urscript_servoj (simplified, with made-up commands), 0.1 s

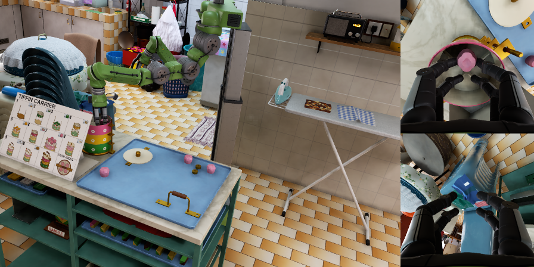R joints 9 13 -14 137 131 133 4, 517 -265 992, 51 -9 -85, -39 86 -33, 35, tips 18 -26 147, 18 25 146, -18 25 146, -18 -26 146. L joints 31 38 36 28 133 130 34, 573 495 969, -3 -2 -100, -37 93 0, 31, tips 18 22 147, 18 -25 147, -18 -15 145, -18 15 145. Torso joints 756. Base. Camera 189 2063 1761, -6 -89 -46, -99 1 11
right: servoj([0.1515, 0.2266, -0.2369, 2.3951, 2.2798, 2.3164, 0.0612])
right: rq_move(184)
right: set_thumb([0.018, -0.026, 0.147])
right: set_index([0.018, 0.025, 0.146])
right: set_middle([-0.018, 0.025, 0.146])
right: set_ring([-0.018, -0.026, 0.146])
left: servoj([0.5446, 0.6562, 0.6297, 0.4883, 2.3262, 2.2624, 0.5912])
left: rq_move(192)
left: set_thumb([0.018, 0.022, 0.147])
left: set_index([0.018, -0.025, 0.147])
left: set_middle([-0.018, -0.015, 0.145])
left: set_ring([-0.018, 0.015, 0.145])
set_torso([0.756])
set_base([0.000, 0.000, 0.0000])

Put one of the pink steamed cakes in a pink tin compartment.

right: rq_move(183)
right: set_index([0.018, 0.026, 0.146])
right: set_middle([-0.018, 0.026, 0.146])
left: servoj([0.5436, 0.6474, 0.6199, 0.5013, 2.3375, 2.2460, 0.6035])
left: rq_move(220)
left: set_index([0.018, -0.024, 0.147])
set_base([0.000, 0.000, -0.0002])
